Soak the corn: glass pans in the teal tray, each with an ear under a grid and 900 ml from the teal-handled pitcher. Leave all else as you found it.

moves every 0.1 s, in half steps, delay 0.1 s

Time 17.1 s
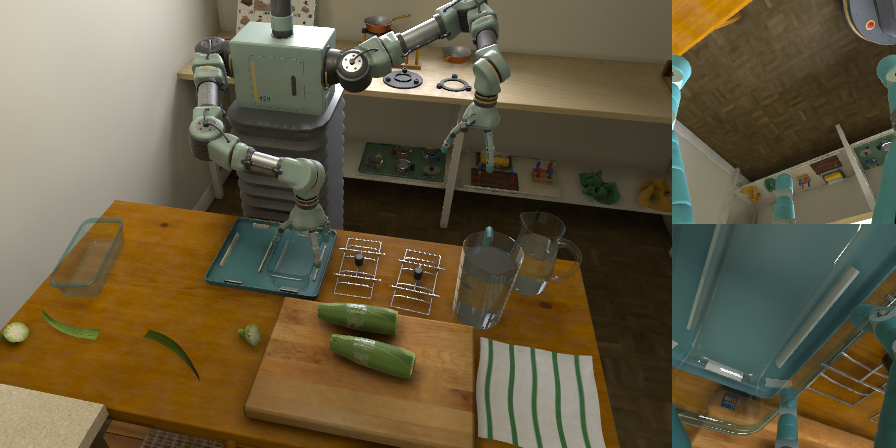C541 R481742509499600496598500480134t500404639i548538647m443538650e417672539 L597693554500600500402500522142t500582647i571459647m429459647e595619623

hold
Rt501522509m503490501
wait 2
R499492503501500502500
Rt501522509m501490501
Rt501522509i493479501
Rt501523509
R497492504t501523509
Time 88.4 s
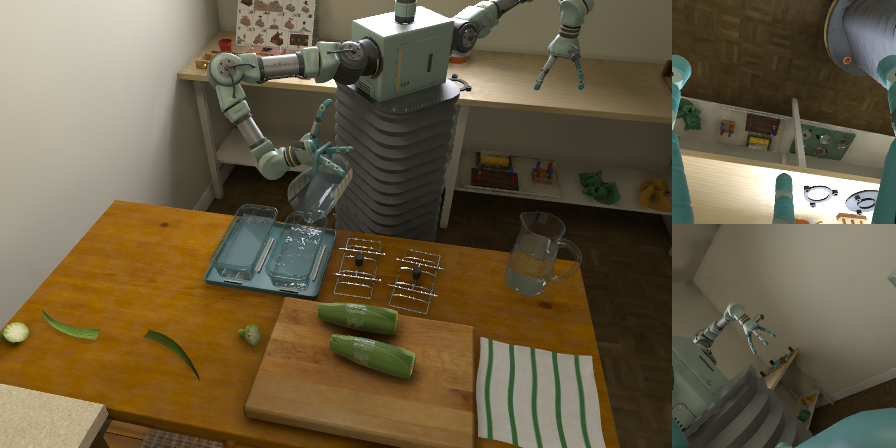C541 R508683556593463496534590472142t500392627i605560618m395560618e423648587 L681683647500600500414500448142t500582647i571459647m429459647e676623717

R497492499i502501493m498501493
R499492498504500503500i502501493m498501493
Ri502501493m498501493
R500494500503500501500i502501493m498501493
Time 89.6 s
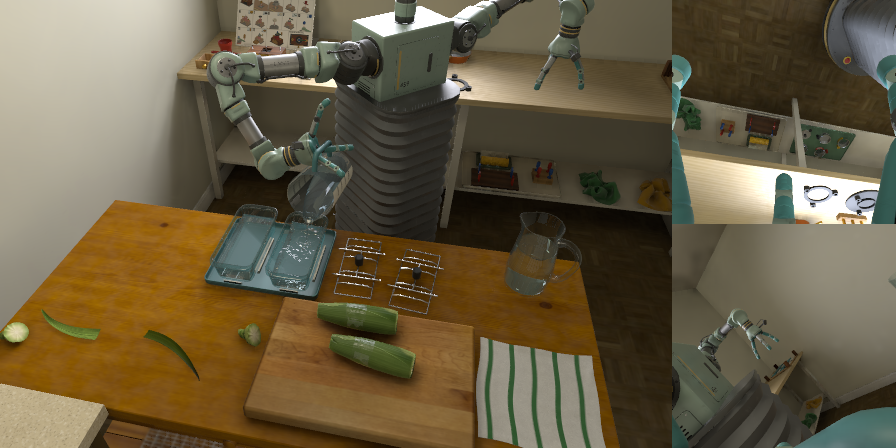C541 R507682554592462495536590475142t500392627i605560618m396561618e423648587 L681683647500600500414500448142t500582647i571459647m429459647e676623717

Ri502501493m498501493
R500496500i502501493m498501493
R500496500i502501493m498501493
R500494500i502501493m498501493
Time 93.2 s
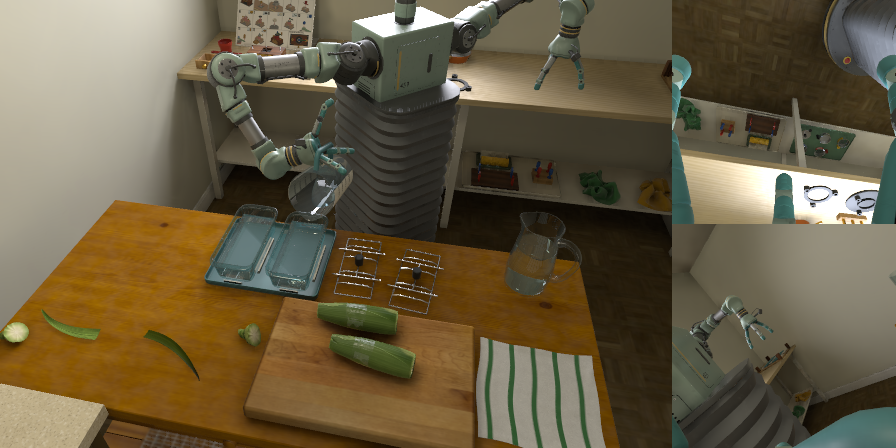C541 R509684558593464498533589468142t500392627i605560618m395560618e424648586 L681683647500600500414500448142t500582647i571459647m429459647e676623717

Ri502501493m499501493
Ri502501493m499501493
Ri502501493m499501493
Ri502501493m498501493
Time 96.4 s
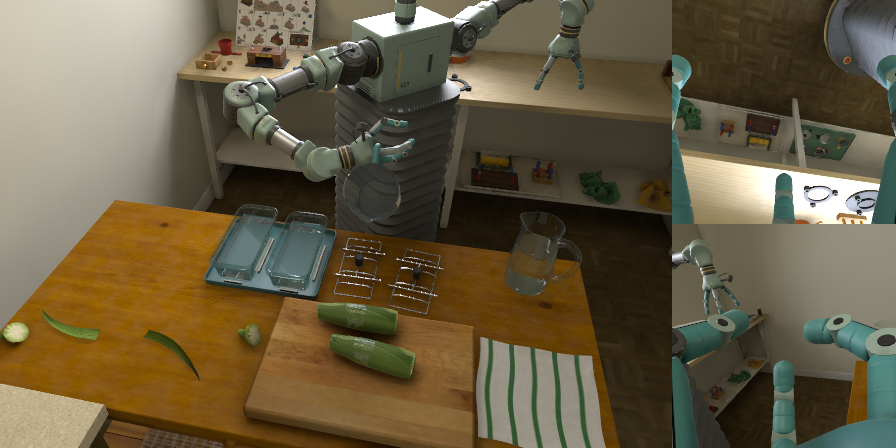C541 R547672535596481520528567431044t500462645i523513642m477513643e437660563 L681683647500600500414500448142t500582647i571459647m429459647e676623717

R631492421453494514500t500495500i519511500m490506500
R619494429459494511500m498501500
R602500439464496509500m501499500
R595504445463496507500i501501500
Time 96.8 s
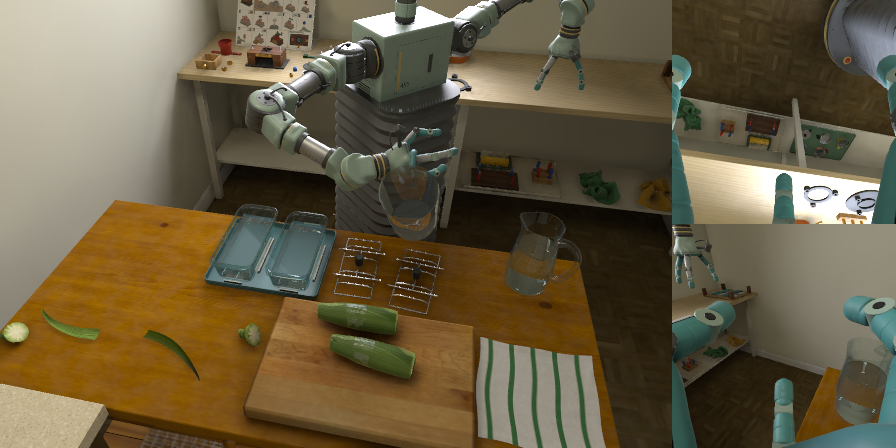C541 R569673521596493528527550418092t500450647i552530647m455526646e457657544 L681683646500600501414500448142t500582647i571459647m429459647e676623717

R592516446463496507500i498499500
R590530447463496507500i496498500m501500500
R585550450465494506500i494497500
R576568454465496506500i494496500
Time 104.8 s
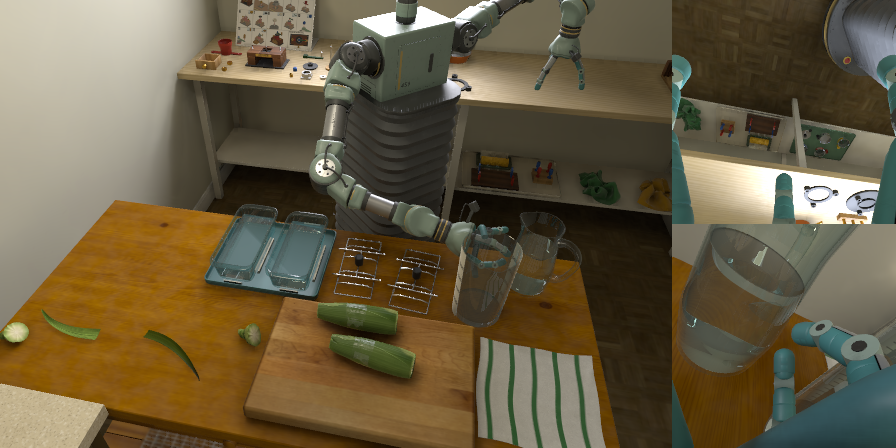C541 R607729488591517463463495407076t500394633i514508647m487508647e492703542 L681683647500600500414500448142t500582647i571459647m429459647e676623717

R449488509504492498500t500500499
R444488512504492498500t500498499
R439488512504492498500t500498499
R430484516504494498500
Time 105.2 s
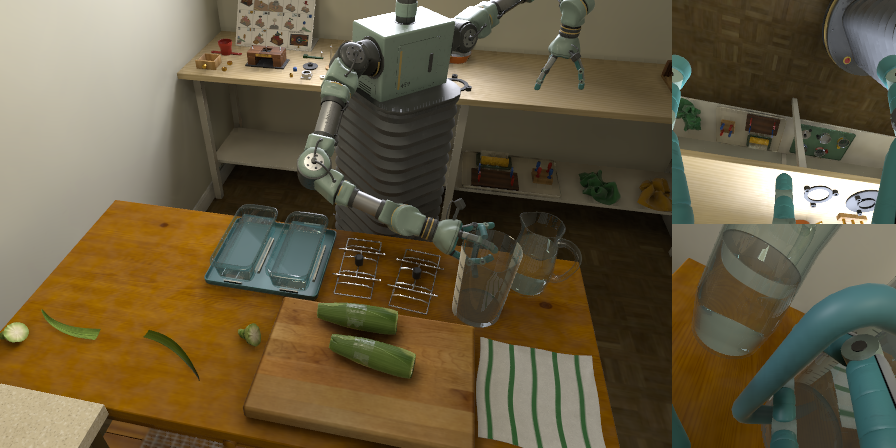C541 R598727490593517467467498406076t500394633i514508647m487508647e483697542 L681683647500600500414500448142t500582647i571459647m429459647e676623717

R423484520502494499500t500501501
R426486522
R438486519t500501500
R464490513t500501500
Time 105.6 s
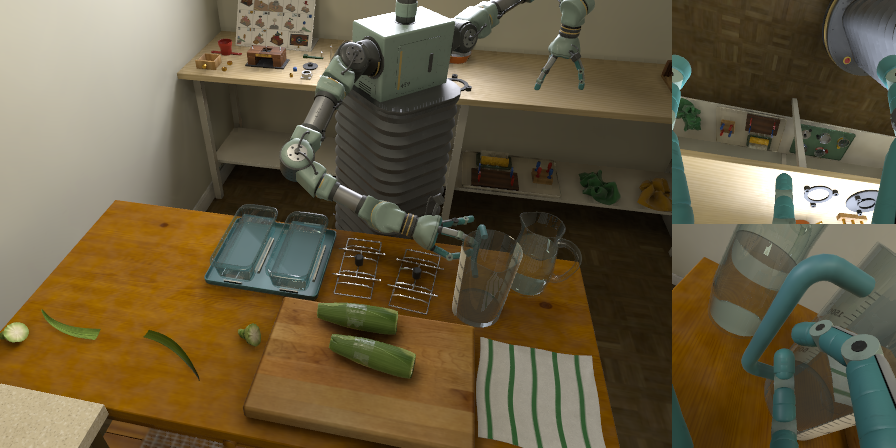C541 R585725493594518471471500404076t500393633i514508647m487508647e471692544 L681683647500600500414500448142t500582647i571459647m429459647e676623717

hold
Rt500499499
R498498501t500498499
hold
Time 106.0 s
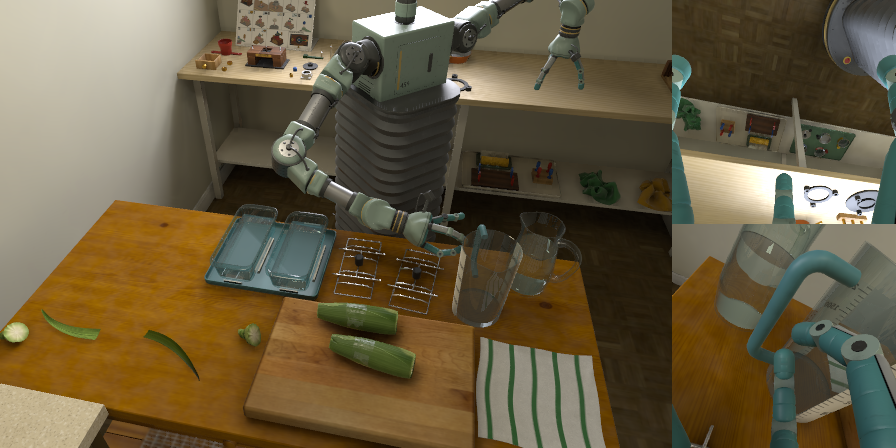C541 R581724494594517471471500404075t500394633i514508647m487508647e467690545 L681683647500600500414500448142t500582647i571459647m429459647e676623717

R495494503t500511508i516509502m484509502
R479484508t500538515i537521500m463521500
R461470517t500546513
R449448532
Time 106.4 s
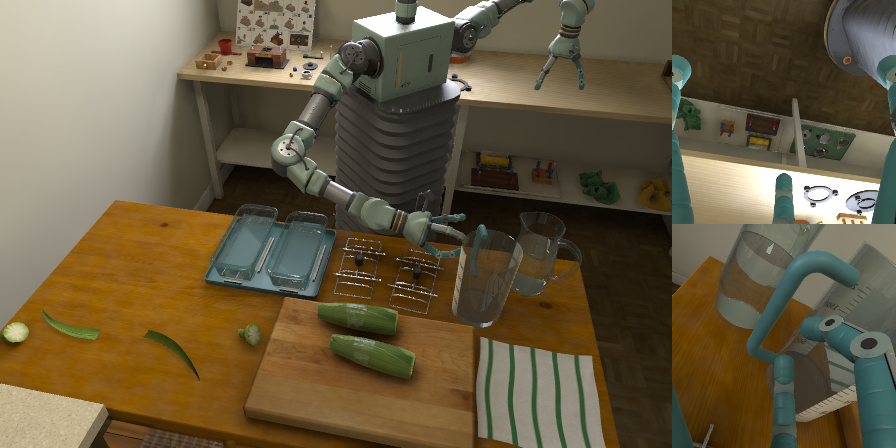C541 R580723495594517471471500404088t500406641i527516649m473516649e466690545 L681683647500600500414500448142t500582647i571459647m429459647e676623717

R447426546t500517500
R450410558i503502499
R457400563
R463398565
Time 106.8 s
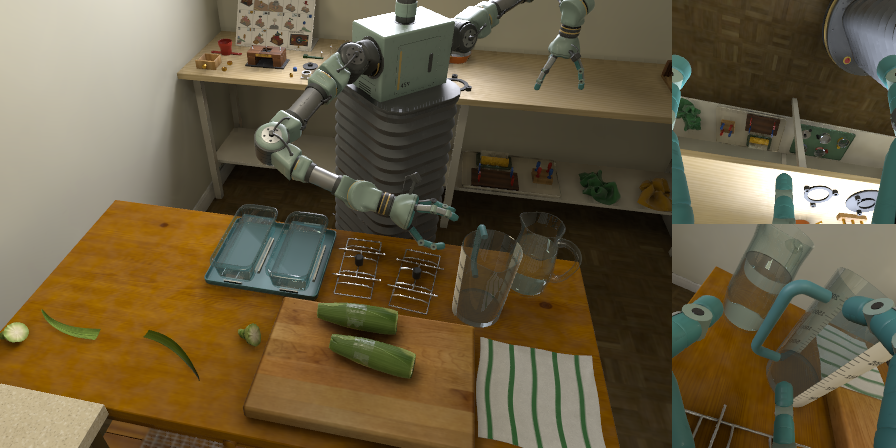C541 R570712502594517471471500404100t500441647i550529647m450529647e455682550 L681683647500600500414500448142t500582647i571459647m429459647e676623717

R466402563
R471418554
R477440540
R487466524
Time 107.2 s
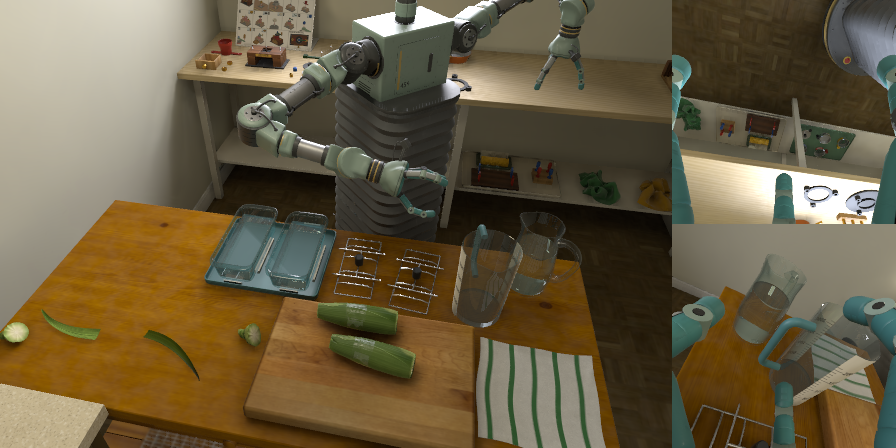C541 R564694513594518471471500404100t500442646i550529647m450529647e444671556 L681683647500600500414500448142t500582647i571459647m429459647e676623717

hold
hold
hold
hold
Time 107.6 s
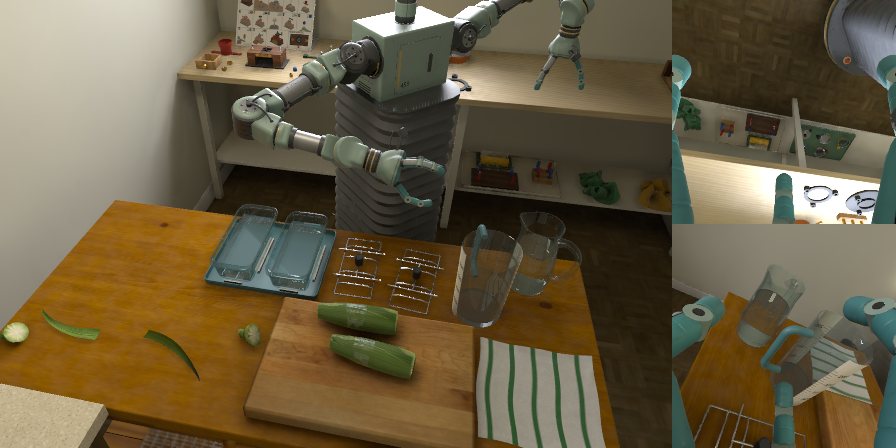C541 R563690515594517471471500404100t500442646i550529647m450529647e442668558 L681683647500600500414500448142t500582647i571459647m429459647e676623717

hold
hold
hold
hold
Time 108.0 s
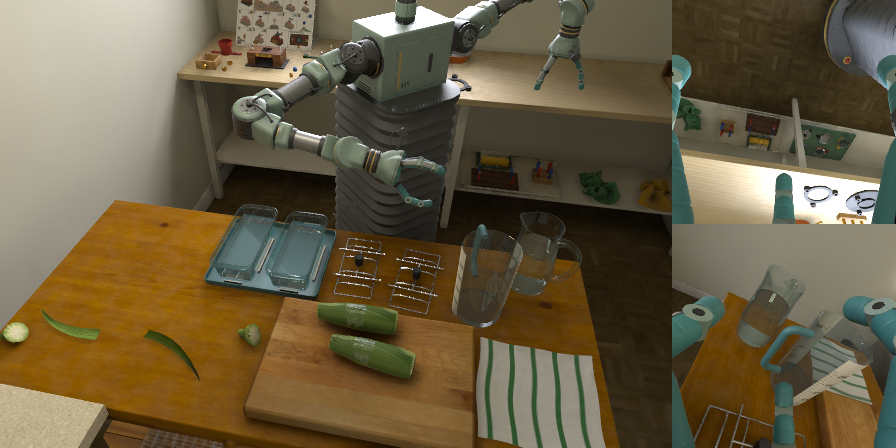C541 R563690515594517471471500404100t500442646i550529647m450529647e442668558 L681683647500600500414500448142t500582647i571459647m429459647e676623717

hold
R499498503 B503500497
B512499487
B524498473
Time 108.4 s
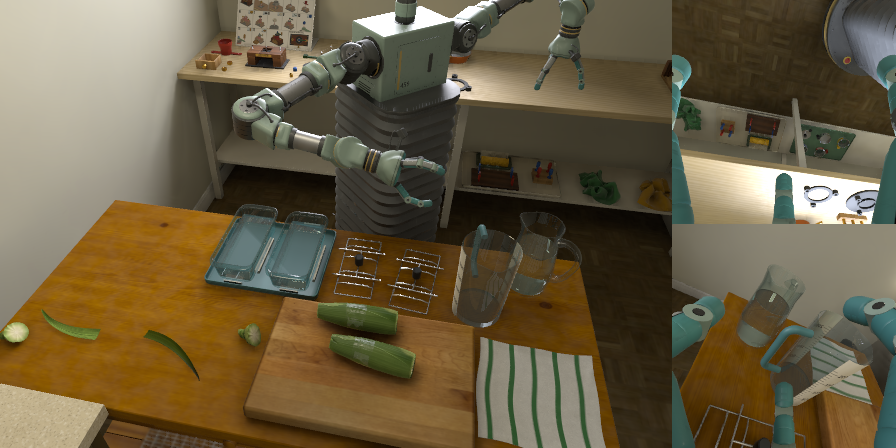C541 R562690515594517471471500404100t500442646i550529647m450529647e442668557 L681683646500600500414500448142t500582647i571459647m429459647e676623716

B535496461
B543495452
B548494446
B549494445
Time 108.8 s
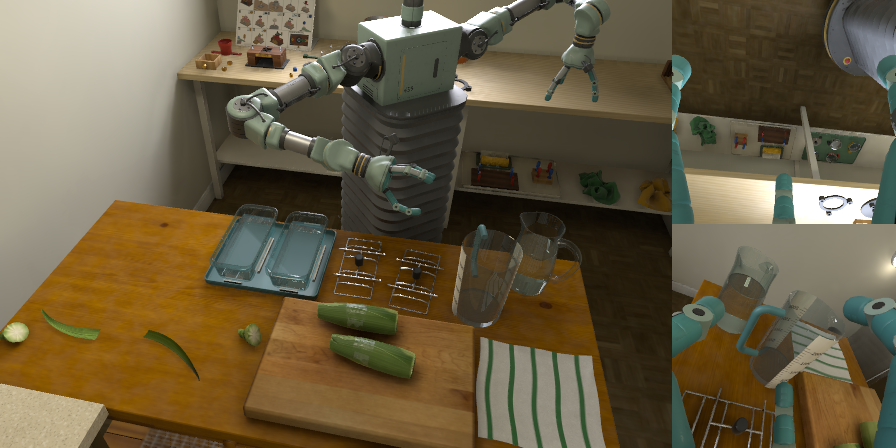C541 R553690503590517461460499408100t500442646i550529647m450529647e438668557 L685683621500600500409500458142t500582647i571459647m429459647e688622689

B547494447
B541495454
B531497464
B520498477
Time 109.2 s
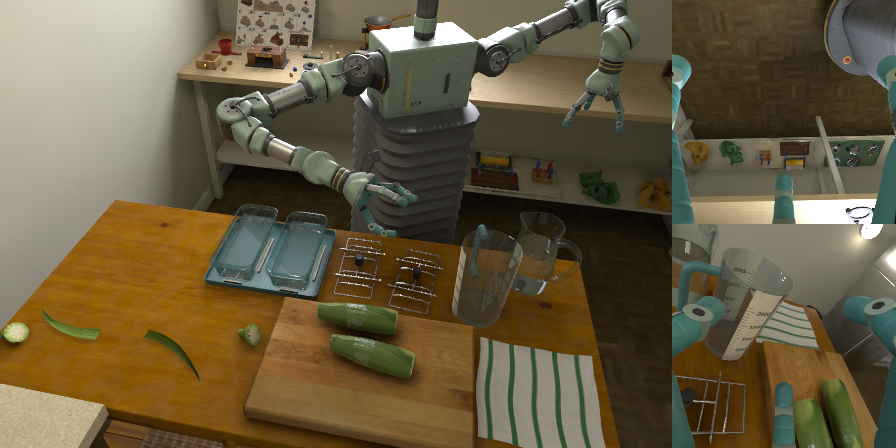C541 R537690483583518447447500415100t500442646i550529647m450529647e431668557 L686683579500600501404500473142t500582647i571459647m429459647e699623649

B508499490
hold
hold
hold
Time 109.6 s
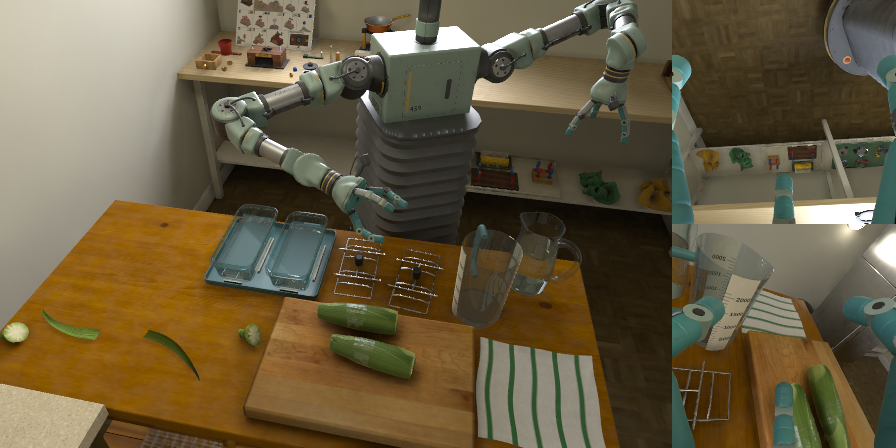C541 R531690480581517444443500418100t500442646i550529647m450529647e429668558 L684683569500600501403500477142t500582647i571459647m429459647e701623639

hold
hold
hold
hold
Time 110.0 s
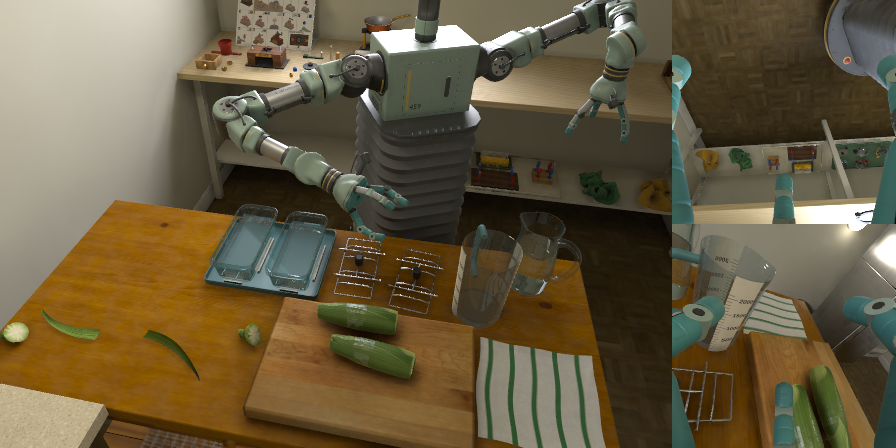C541 R532690481581517444443500418100t500442646i550529647m450529647e430668557 L684683570500600500403500477142t500582647i571459647m429459647e701622638

hold
hold
hold
hold
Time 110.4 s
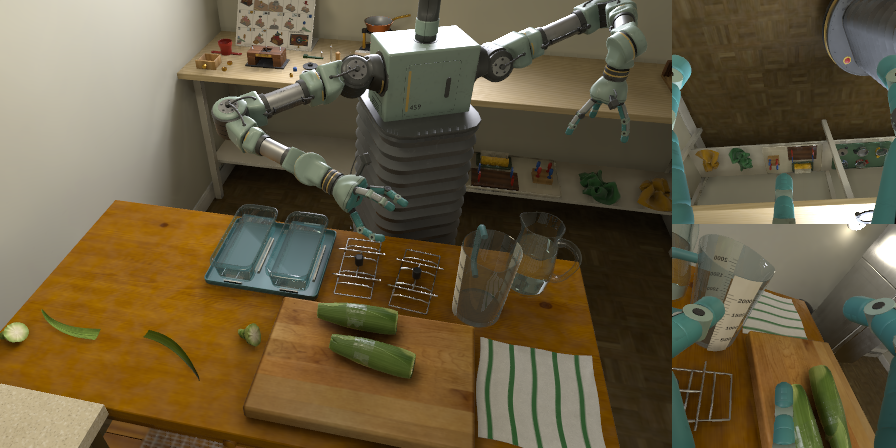C541 R531690481581517444443500418100t500442646i550529647m450529647e430668558 L684683570500600500403500477142t500582647i571459647m429459647e701623638

R496498493498504505500
R492498484495508513500
R487496473495514522500
R483494466495516531500
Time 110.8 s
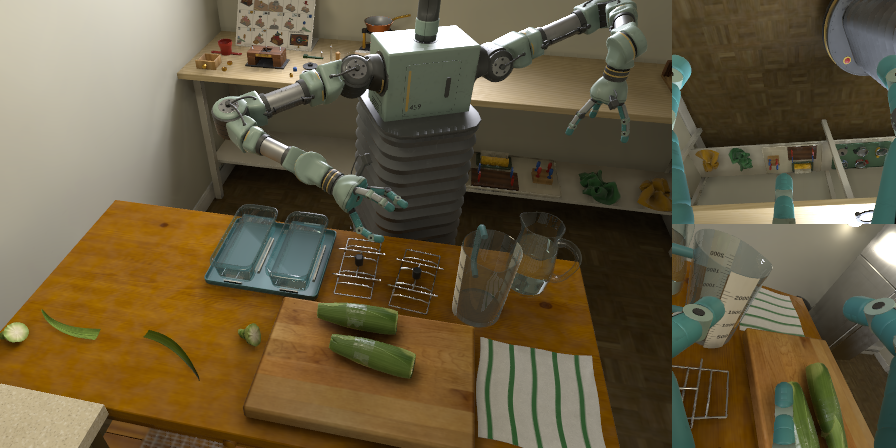C541 R531690479579520442441497419100t500442646i550529647m450529647e430668557 L684683570500600500403500477142t500582647i571459647m429459647e701623638

R482494462498516537500
R482496462500514540500
R482500462502510541500
R483502466507504541500
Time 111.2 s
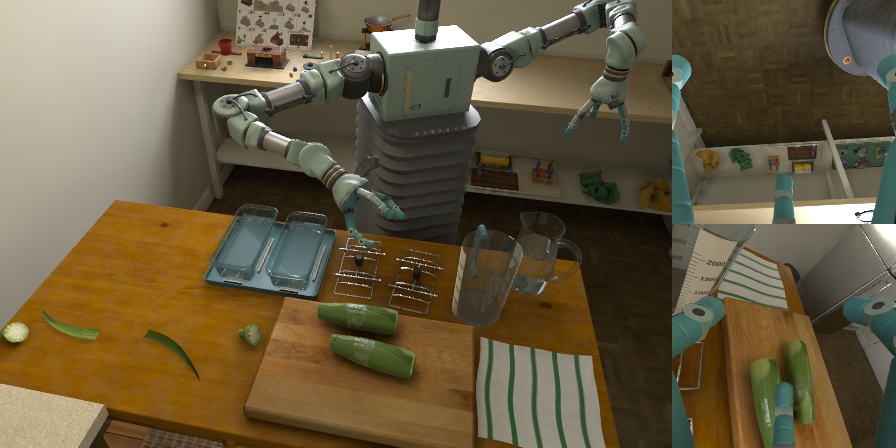C541 R527690472567534434436482425100t500442646i550529647m450529647e432664553 L684683570500600500403500477142t500582647i571459647m429459647e701623638

R484502468509500540500
R486502471511498541500
R488506475513496540500
R490506476515494540500e534474450
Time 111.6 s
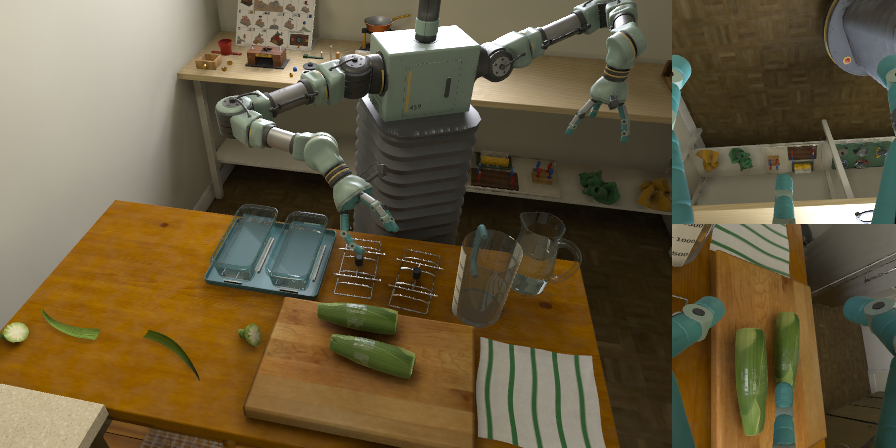C541 R524692465555553436442469425100t500442646i550529647m450529647e436661546 L684683570500600500403500477142t500582647i571459647m429459647e701623638

R490508476515492540500
R490508476517492539500
R491514478517490539500
R491514478516490537500
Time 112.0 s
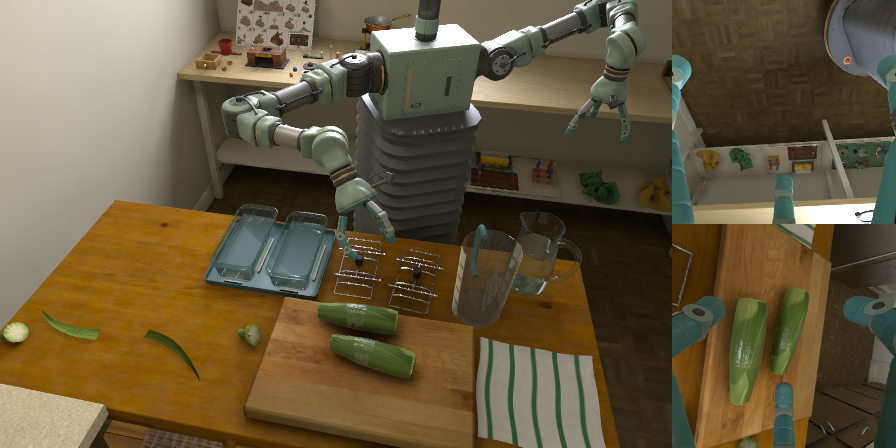C541 R522694461542571444454463419100t500442646i550529647m450529647e442656537 L684683570500600500403500477142t500582647i571459647m429459647e701622638

R491516478518490536500
R491518478518490536500
R490524476520492537500
R490528476522492536500
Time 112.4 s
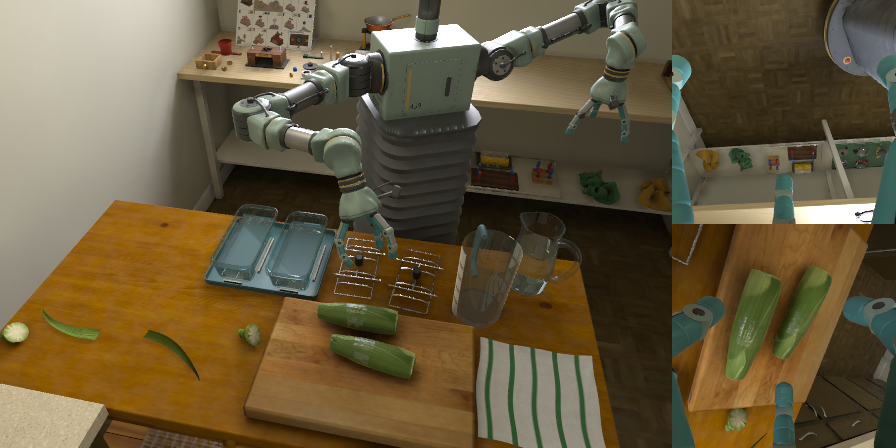C541 R520698456527585455469464412100t500442646i550529647m450529647e450653528 L684683570500600500403500477142t500582647i571459647m429459647e701622638

R489536472523494533500
R490544469526496532500
R488556466528500526500
R485562465530504521500
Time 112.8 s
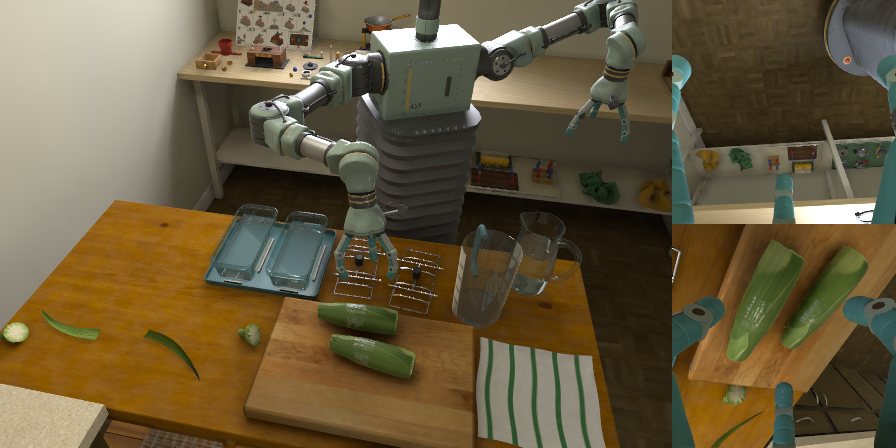C541 R518705451509595469480472406100t500442646i550529647m450529647e462651519 L684683570500600500403500477142t500582647i571459647m429459647e701622638

R485558469527506514500
R489544478520506508500
R493524490511504504500
R495508498
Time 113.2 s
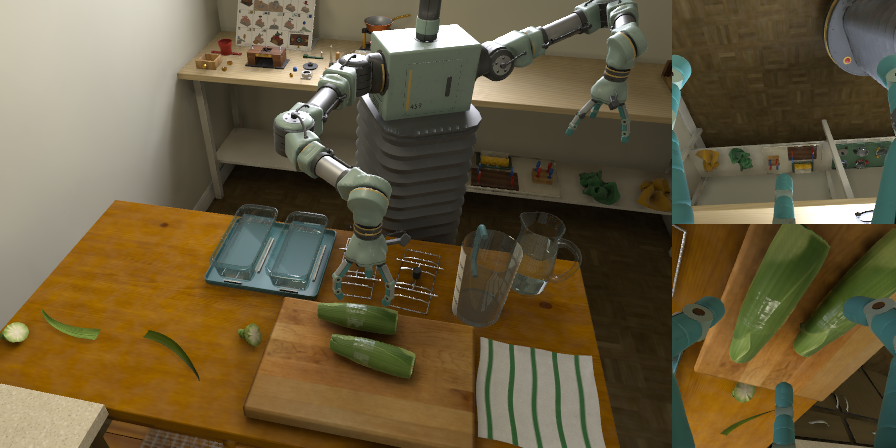C541 R516716446498599487480487403100t500442646i550529647m450529647e476654512 L685683570500600500403500477142t500582647i571459647m429459647e701622639

R496498502500502500500
hold
hold
hold
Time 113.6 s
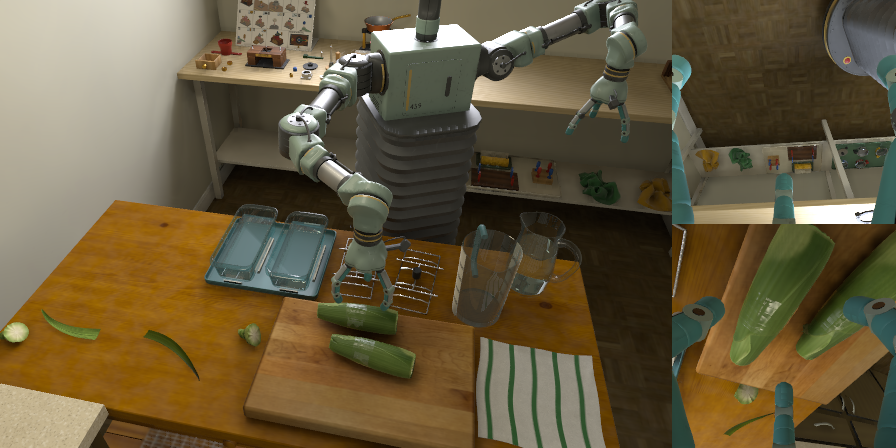C541 R515717445497599489478488403100t500442646i550529647m450529647e478654511 L684683570500600500403500477142t500582647i571459647m429459647e701622639

hold
R498498501
R497496499
hold
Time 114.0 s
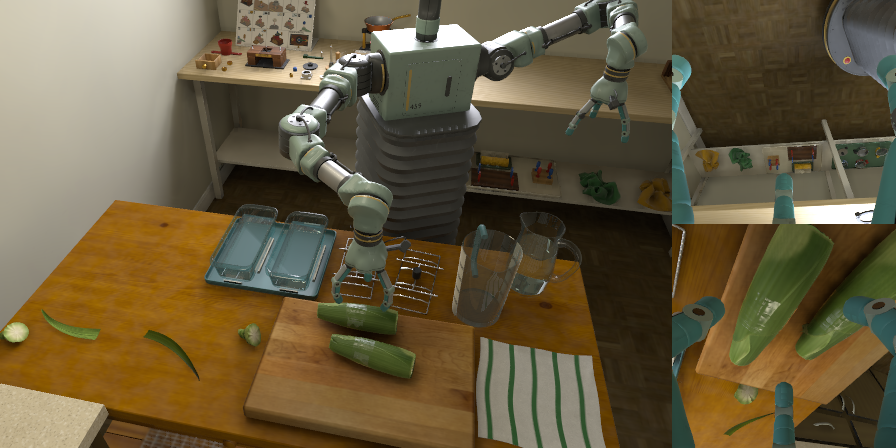C541 R515717445497599489478488403100t500442646i550529647m450529647e478654511 L685683570500600500403500477142t500582647i571459647m429459647e701622639

hold
R499498503
hold
hold
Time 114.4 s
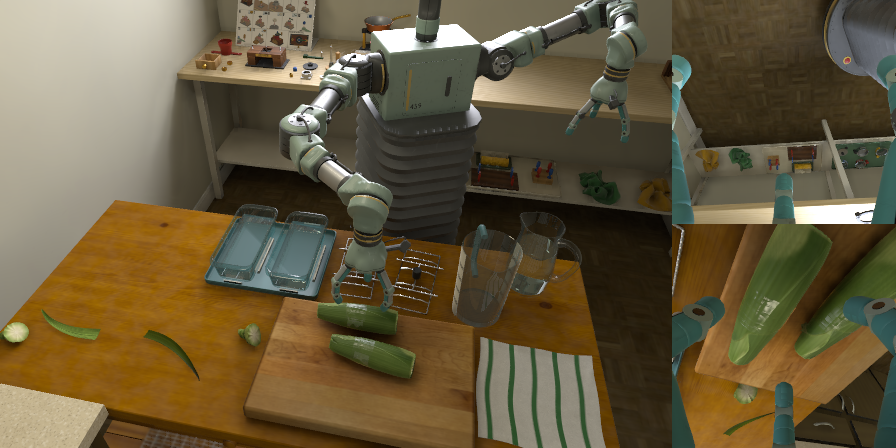C541 R515717445497599489478488403100t500442646i550529647m450529647e478654511 L684683570500600500403500477142t500582647i571459647m429459647e701622639

R496516502
R494538501
R493564499
R492576497
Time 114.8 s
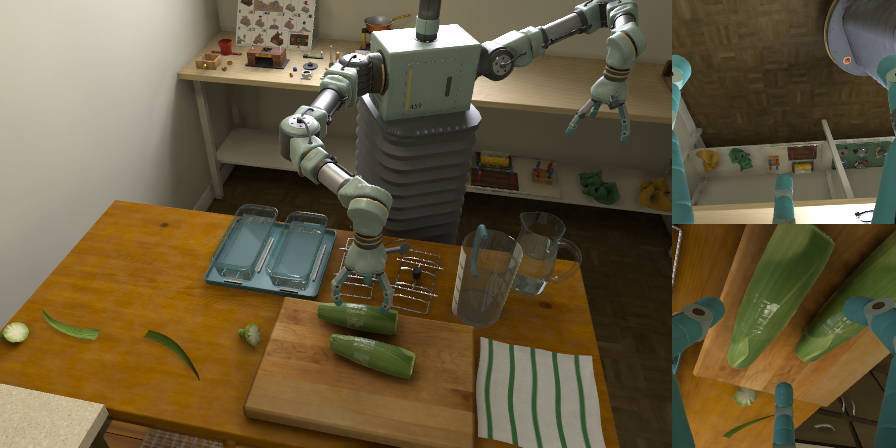C541 R515720445497599489478488403100t500442646i550529647m450529647e478656511 L685683570500600500403500477142t500582647i571459647m429459647e701622639

R495574498
R495560498
R497544499
R497530499
